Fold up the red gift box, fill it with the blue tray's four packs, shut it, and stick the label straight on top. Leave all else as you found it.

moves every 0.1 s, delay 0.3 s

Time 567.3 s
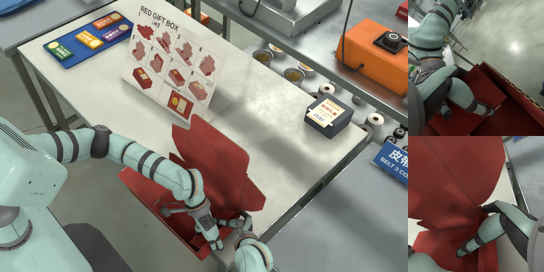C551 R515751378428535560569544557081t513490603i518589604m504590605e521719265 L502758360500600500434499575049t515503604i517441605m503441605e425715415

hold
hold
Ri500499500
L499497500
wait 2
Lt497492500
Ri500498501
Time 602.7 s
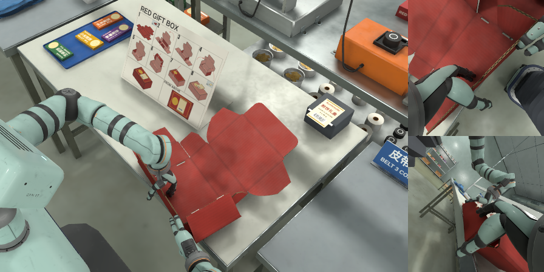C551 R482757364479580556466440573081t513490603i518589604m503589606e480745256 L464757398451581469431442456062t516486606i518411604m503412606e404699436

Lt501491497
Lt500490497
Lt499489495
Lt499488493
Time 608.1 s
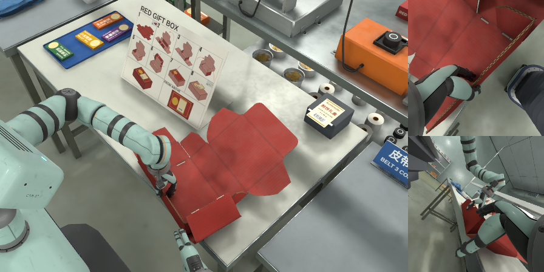C551 R486754351473580553477441577081t513490603i518589604m503589605e479740244 L464757397451582469431442456030t515454598i518411604m503411606e404699436

R524498497492506514500
R525500501492506515500
R526502505492506515500
R527504508491506514500
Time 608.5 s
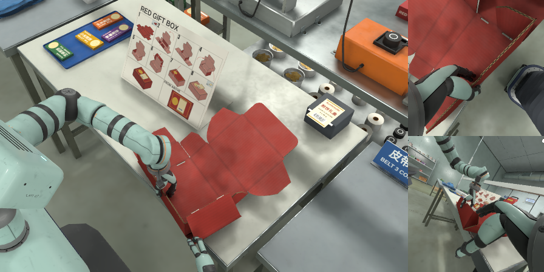C551 R493750345458577548497446584081t513490603i518589604m503589605e485734239 L464757397451582469431442456030t515454598i518411604m503411606e404699436

R527505511491506514500
R527506514492507514500
R527506517492507514500
R526507520491506514500
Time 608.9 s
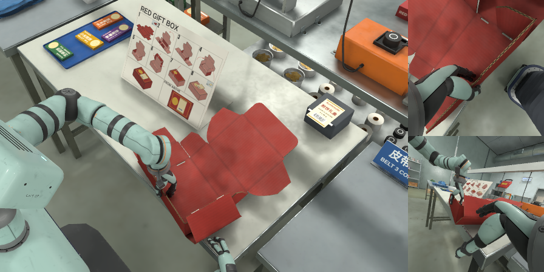C551 R504751346445572543516459590081t513490603i518589604m503589605e495731242 L464757397451582469431442456030t515454598i518411604m503411606e404699436

R525508523491506514500
R523507526491506514500
R521507529491506514500
R519507531491506514500
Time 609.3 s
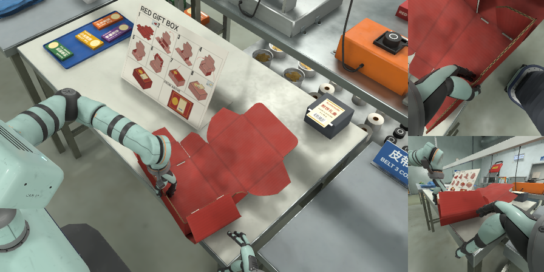C551 R516754353434563540532476592081t513490603i518589604m503589605e504730250 L464757397451582469431442456030t515454598i518411604m503411606e404699436

R516506534491505513500
R513505536491505513500
R509504539491505514500
R504503540492504513500
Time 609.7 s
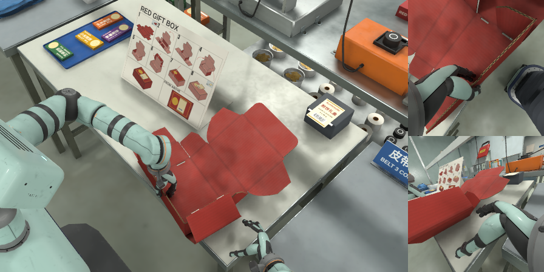C551 R525757365424552538543497590081t513490603i518589604m503589605e513728265 L464757397451582469431442456030t515454598i518411604m503412606e404699436

R497502534495501508500
R490500525498498503500
R485496514501497499500
R483492505503498497500
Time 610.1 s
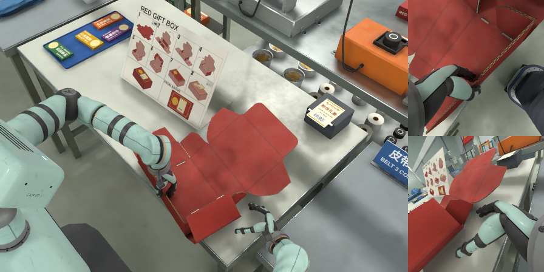C551 R529759381416540537547518587081t513490603i518589604m503589605e517726284 L464757397451582469431442456030t515454598i518411604m503412606e404699436

R482491497505500497500
R481491493506502499500
R481492492505503503500
R481493492504505506500i501498501
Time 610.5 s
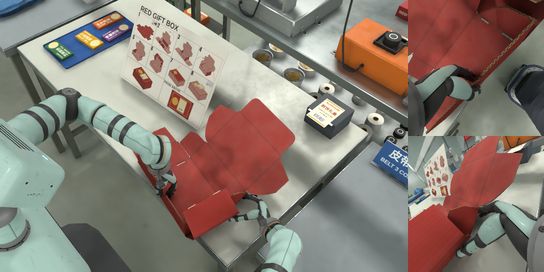C551 R523758388414539534543518588081t512489603i517590604m503589605e517726289 L464757397451582469431442456030t515454598i518411604m503412606e404699436

R482495494501508508500
R484495496498511509500t501500500i501496502
R487496499497514509500i500495502
R490496502497514508500i500495502
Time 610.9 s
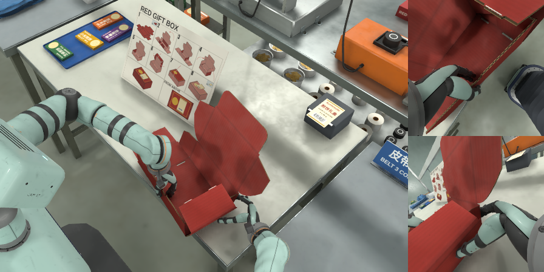C551 R516754385416534542548513587081t512489603i518592603m503589605e513730280 L464757397451582469431442456030t515454598i518411604m503412606e404699436

R494497502498508505500i499495502
Rt502500500i499495502
R498499502t502501500
Rm500498501
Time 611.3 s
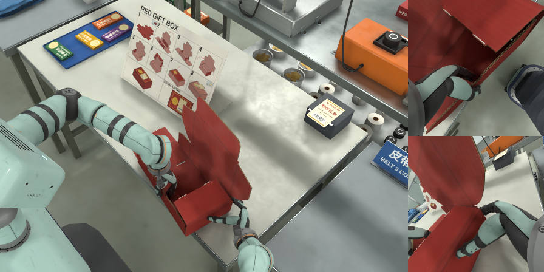C551 R511752385422525557562522575081t512489603i518591604m503591605e511731272 L464757397451582469431442456030t515454598i518411604m503412606e404699436

Rt502502500
Rt502502500m501497501
Rt502503500
Rt502503500i501496501
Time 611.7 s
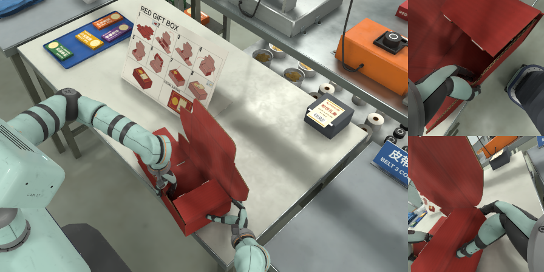C551 R511752385422524558563524574081t513490603i517589604m503591605e511731271 L464757397451582469431442456030t515454598i518411604m503412606e404699436

hold
Rm500497500
hold
Rt500501501i500498501
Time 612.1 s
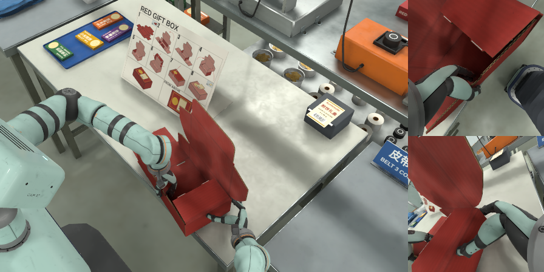C551 R511752385422524558563524574081t514492603i517588604m504590605e511731271 L464757397451582469431442456030t515454598i518411604m503412606e404699436

hold
hold
hold
Rt500501500
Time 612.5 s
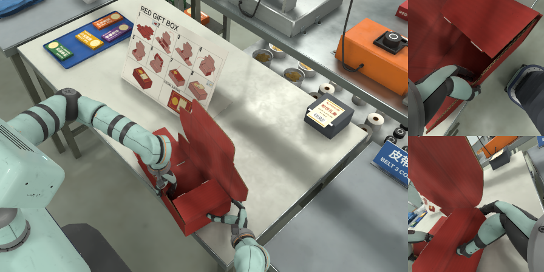C551 R510752385422524558563524574081t514493603i518589604m504590605e511731271 L464757397451582469431442456030t515454598i518411604m503412606e404699436

hold
Rm500497501
Rt499501500i500498500
hold
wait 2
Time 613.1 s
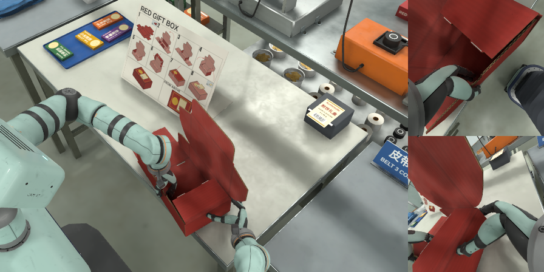C551 R510752385422524558563524574081t514493603i518589604m503590605e511731271 L464757397451582469431442456030t515454598i518411604m503412606e404699436

hold
Ri500501499
hold
Ri500502499
Rm501499500
Ri500502499
Ri500503499
Rt500501500m500499500
Rm500499500
hold
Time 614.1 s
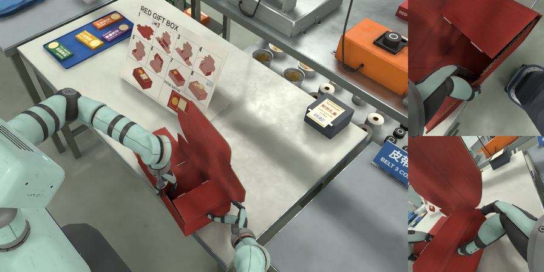C551 R510752385422524558563524574081t513493603i518588605m504589605e511731271 L464757397451582469431442456030t515454598i518411604m503412606e404699436

hold
hold
Ri500499500
Ri500498501m500497501
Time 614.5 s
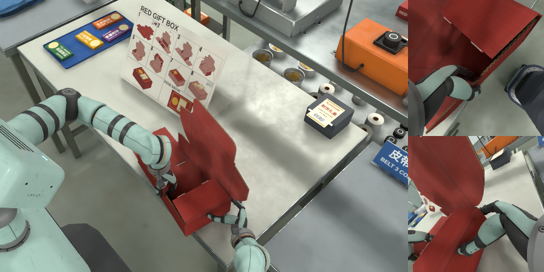C551 R510752385422524558563524574081t513493603i518591603m504591605e511731271 L464757397451582469431442456030t515454598i518411604m503412606e404699436

Rm499496501
hold
hold
hold
Ri500498500
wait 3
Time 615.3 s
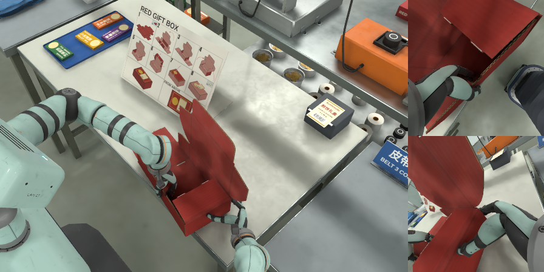C551 R510752385422524558563524574081t513493603i518590604m503590605e511731271 L464757397451582469431442456030t515454598i518411604m503412606e404699436

Rt501501500i500499501m500496501
hold
hold
Ri500497500m500495500
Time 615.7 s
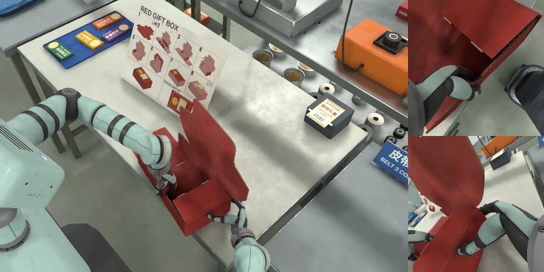C551 R510752385422524558563524574081t513493603i518589604m503590605e511731271 L464757397451582469431442456030t515454598i518411604m503412606e404699436

hold
hold
hold
Ri500495502m501495501
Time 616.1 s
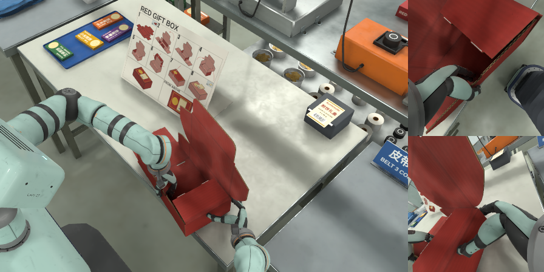C551 R510752385422524558563524574081t513494603i518589604m503590605e511731271 L464757397451582469431442456030t515454598i518411604m503412606e404699436

Ri500492502
Ri500491502
Ri500492502m500495501
R499498501498501502500i500491502m500497501
R498496502494503506500i499490503
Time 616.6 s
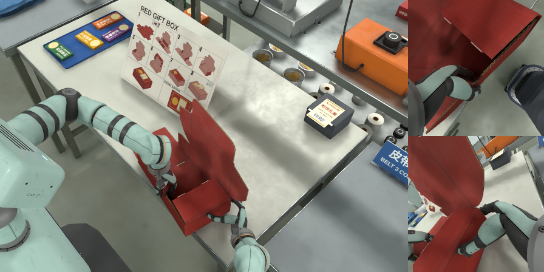C551 R510752385422524558563524574081t513494603i518587604m504589605e511731271 L464757397451582469431442456030t515454598i518411604m503412606e404699436

R497495504491506507500
R495496505490508505500i499491502m500498501
R492498507490509502500e504497504
R490501510490510500500t507501501
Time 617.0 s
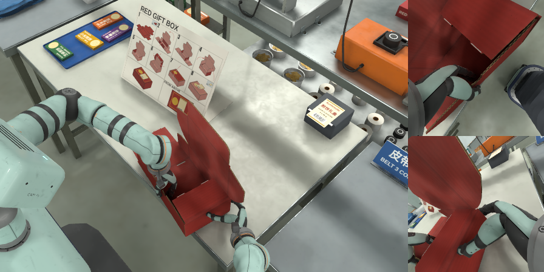C551 R510751385423523559563529572080t512494603i518584605m504588605e513729271 L464757397451582469431442456030t515454598i518411604m503412606e404699436

R490505512491512499500t511501501i499495500m499499500
R491509512493513498500t513502502m499500500
R492510511495511498500t513503501i499497500
Rt512504502i499496501m500501500
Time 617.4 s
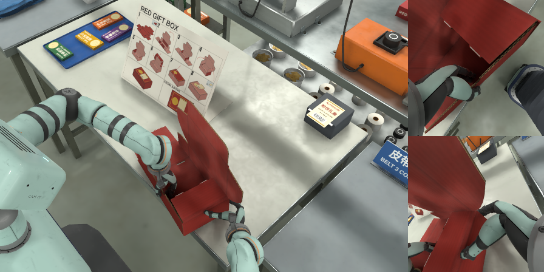C551 R509751387429528564569541559080t505491602i518581606m504588606e516727272 L464757398451582469432442455031t513455598i518411604m500412606e404699437

R494505507498504499500t510506501m500502499
Ri499496501
Rt508506501i498497500
Rt506505501i498497500
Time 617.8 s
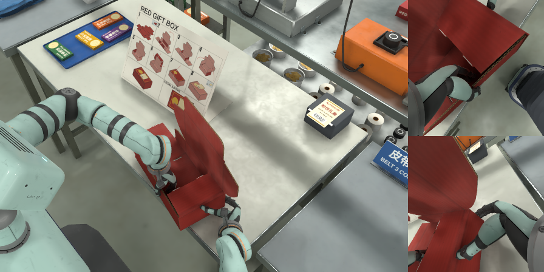C551 R508753389436533569576543549081t512488602i518580606m503588606e511731274 L464757398451582470432443454033t513456599i518411604m497409605e404699436

hold
Rt505505501i497496500
Ri497496501
Rt504505501i497495501
